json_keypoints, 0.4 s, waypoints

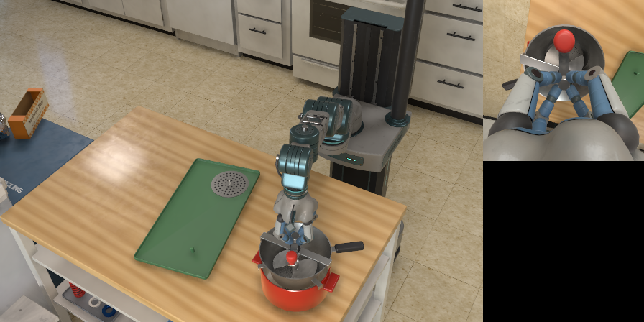R 704 166 219, 2 1 -100, -40 -92 -2, 18, tips 0 -18 157, 19 0 157, 0 19 157, -18 0 157. Base. Camera 1553 634 1359, -60 -44 -67, -54 84 -6
{"arm": {"points": [701.3, 164.7, 338.6, 711.0, 183.1, 218.9, 696.1, 148.3, 218.4], "thumb": [0.0, -17.6, 157.1], "index": [19.1, 0.0, 157.1], "middle": [0.0, 19.2, 156.7], "ring": [-18.2, 0.0, 156.5]}, "base": [0.0, 0.0, 0.000]}

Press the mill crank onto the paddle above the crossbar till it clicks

{"arm": {"points": [695.5, 163.9, 324.7, 706.9, 176.3, 205.3, 697.8, 154.9, 204.5], "thumb": [0.0, -5.8, 151.2], "index": [1.4, 0.0, 147.4], "middle": [-3.0, 1.2, 146.8], "ring": [-4.9, 0.0, 150.3]}, "base": [0.2, 0.0, 0.000]}
